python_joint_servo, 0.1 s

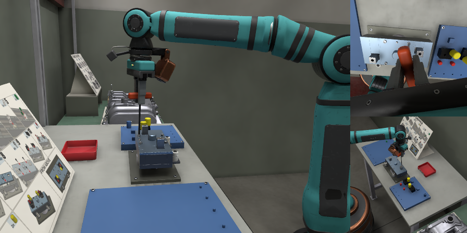R joints 9 -3 89 0 93 138, 620 -89 1089, 1 -1 -100, 55 -84 1, 17. Camera 450 753 1241, 7 -97 -23, -100 -8 3
arm.servo_j([0.157, -0.048, 1.557, -0.005, 1.619, 2.403])
arm.gripper.move(0.017)

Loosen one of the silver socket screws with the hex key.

arm.servo_j([0.158, -0.045, 1.560, -0.001, 1.624, 2.402])
arm.gripper.move(0.000)
